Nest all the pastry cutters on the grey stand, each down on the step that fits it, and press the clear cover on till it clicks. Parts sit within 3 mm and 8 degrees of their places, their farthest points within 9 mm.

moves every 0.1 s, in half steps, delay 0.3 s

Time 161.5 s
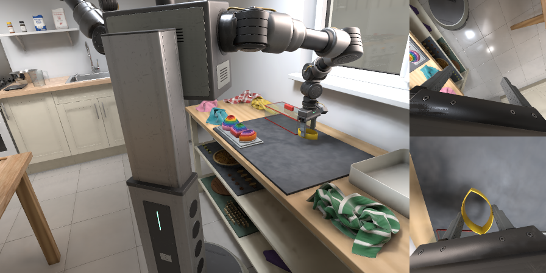C524 R613633534501600500420501441061e620528484 L388525598500600500408500539110e356446544

R426486511498460500500
R438488509498460500500e484490536
R444488509500460500500
R444488509500460502500
R442488507500460502500
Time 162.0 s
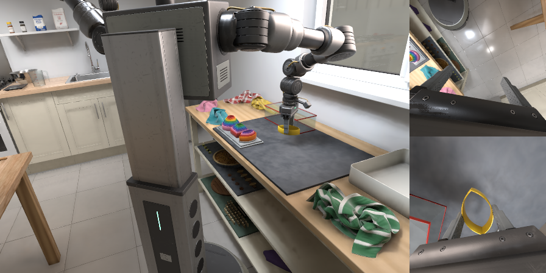C524 R591628537500600500445500416061e617527492 L388525598500600500408500539110e356446544

R436488509500460500500
R422486511500460500500
R410484513500460500500
R406482515500460500500
R410484513500460500500e449494564
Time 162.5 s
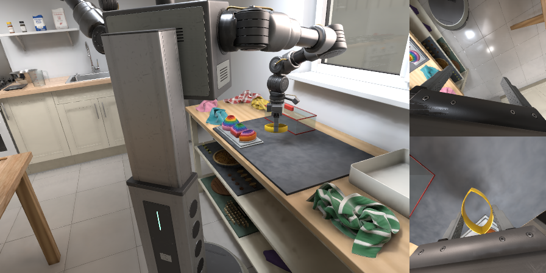C524 R576625539500600500478500403061e613526500 L388525598500600500408500539110e356445544

R416490511500460500500e449492560
R424494509500460500500
R440502509500464500500
R458506506500470500500
R480508502500482502500
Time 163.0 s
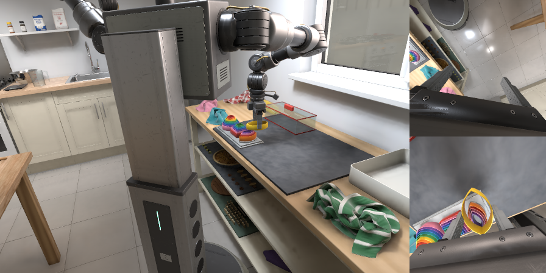C524 R554621542500600500513500401061e601525515 L388525598500600500408500539110e356445544

hold
R500500500
R500498500500500500500
hold
R500510500
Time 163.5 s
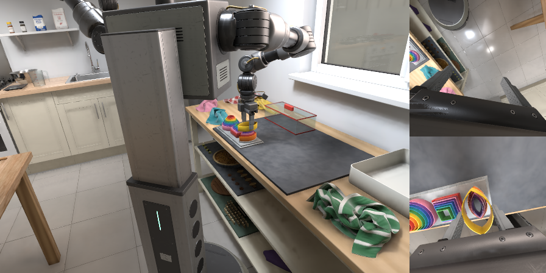C524 R545622544500600500534500406061e595526521 L388525598500600500408500539110e356445544

R500528500498498500500
R500544500496498502500
R500548500
R502544500
R500540500
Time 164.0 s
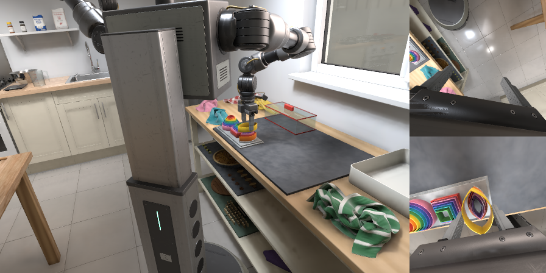C524 R545624544500600500534500406061e594528521 L388525598500600500408500539110e356445544

R500536500
R500528500
R500518500
hold
R500502500
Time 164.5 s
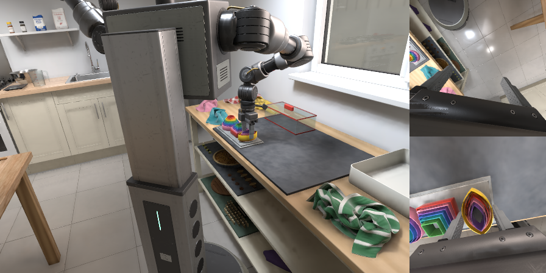C524 R545635544499600498535499406061e592535520 L388525598500600500408500539110e356445544

hold
hold
R500500500
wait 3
R500500500500500500510
R500500500500500500506
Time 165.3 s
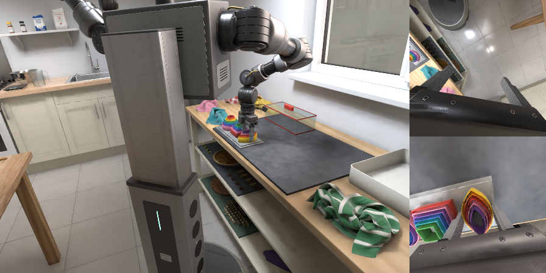C524 R545637544499600498535499406061e592537520 L388525598500600500408500539110e356445544

hold
hold
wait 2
R500494500
R502476500
R506454504502496500500
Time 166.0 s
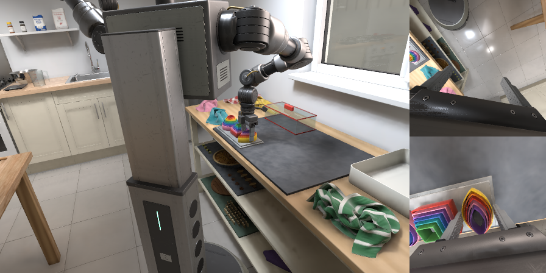C524 R545637544499600498535499406067e592537520 L388525598500600500408500539110e356445544

R516432512504486498500
R530424522506476496500
R544430534508468496500
R556444543510464496467
R564458551510462496500
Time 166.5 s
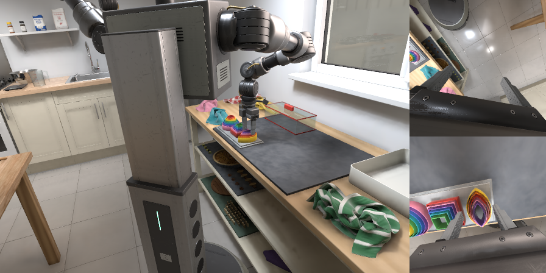C524 R547627545500600500540501409067e594531520 L388525598500600500408500539110e356445544

R571468555512462494500
R573476557512462494500e522468482
R573482555512462494500e520472482
R566486551512462496500e520480480
R556492543510462496500e518486482
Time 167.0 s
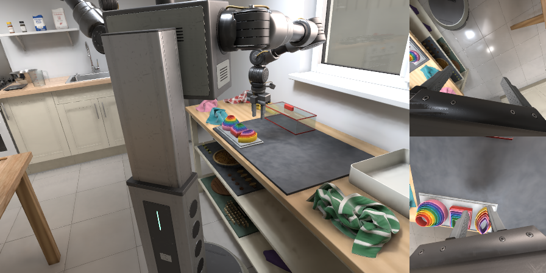C524 R562615557502599510567506426035e601519517 L388525598500600500408500539110e356445544

R548492540512462496500
R546492538512462494500
R544492538512462494500
R544494538512462494500
R548492542512462496500
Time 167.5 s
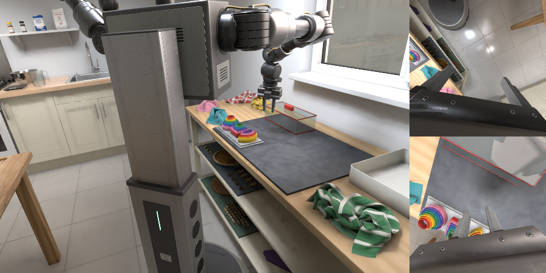C524 R577612569501598520588509453034e606514512 L388525598500600500408500539110e356446544

R556492545510462496500
R566492551510462496500
R571492557512462494500
R571492557512462494500
R565494553512462494500
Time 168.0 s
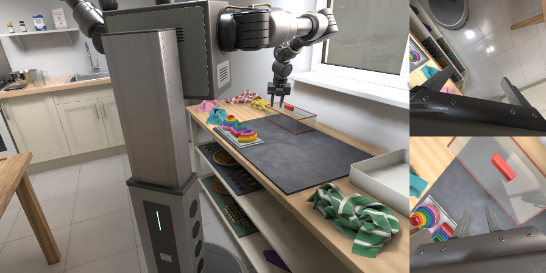C524 R590610580497596528599508485034e608513509 L388525598500600500408500539110e356445544

R558498547512462496500
R550502542512464496500
R538508532510468496500
R526510520508474496500
R512506510
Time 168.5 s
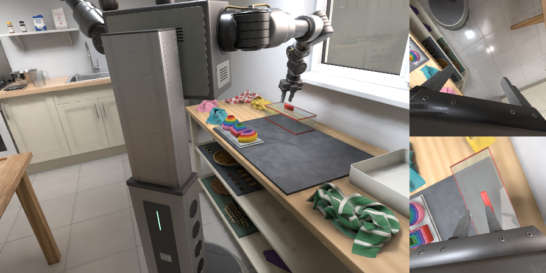C524 R606609594490593536598503519034e605514513 L388525598500600500408500539110e356445544

R504502502502496498500
hold
hold
R498514500
R498528500
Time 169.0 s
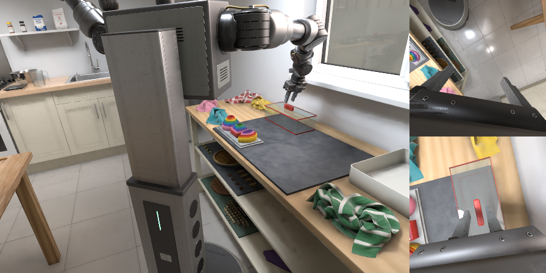C524 R611610597486591538594500534034e602518516 L388525598500600500408500539110e356445544

R498538498
R502538500
R502534500
R500524500
R498512500502500500500
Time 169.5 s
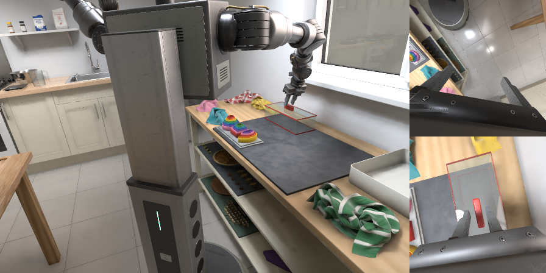C524 R611616597486592538594500534034e600521517 L388525598500600500408500539110e356445544

hold
hold
R502500498500500500466
hold
R500502500
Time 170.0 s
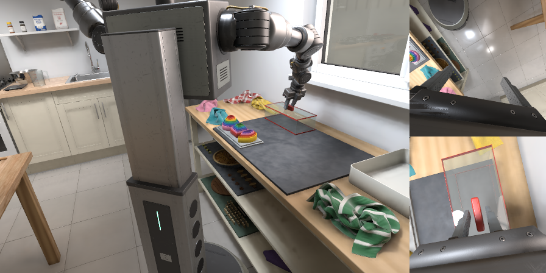C524 R610620597486591539594500534034e599526518 L388525598500600500408500539110e356445544

hold
hold
hold
R498500500
R496488498
R488476496
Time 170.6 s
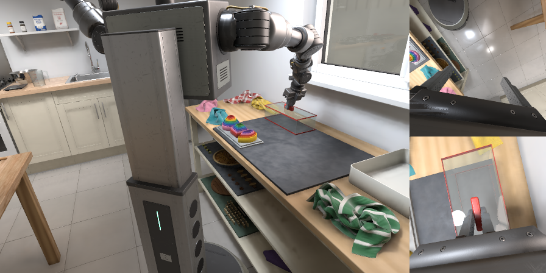C524 R611620597486591539594500534015e599526518 L388525598500600500408500539110e356445544

R466458488
R438450479e536440472
R414448467
R400452463500500502500
R394456461
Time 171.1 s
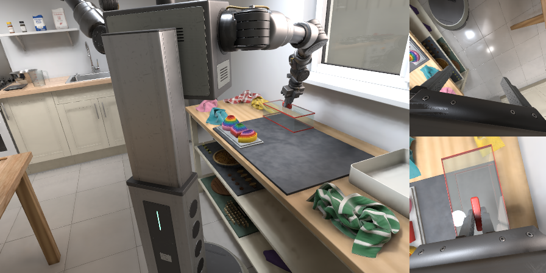C524 R606616596487591538594499534015e602521516 L388525598500600500408500539110e356445544

R392462461
R392466461
R392466461
R392466461
R392466461e478472526
